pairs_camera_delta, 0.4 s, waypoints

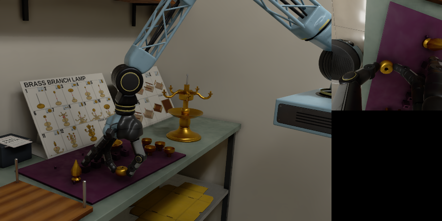R -137 177 1090, -9 97 24, -92 -17 34, 33, tips 0 -30 175, 30 112 167, 0 26 177, -30 109 169. Camera 476, 5 -97 -23

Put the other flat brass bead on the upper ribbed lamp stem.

position x=+29 y=-70 z=+45 rotation rx=+0.0 ry=+0.1 rz=-0.1 grip=-15 thumb thumb_x=+0 thumb_y=+19 thumb_z=-6 index index_x=+0 index_y=-7 index_z=+4 middle middle_x=+0 middle_y=-28 middle_z=-11 ring ring_x=+0 ring_y=-4 ring_z=+2
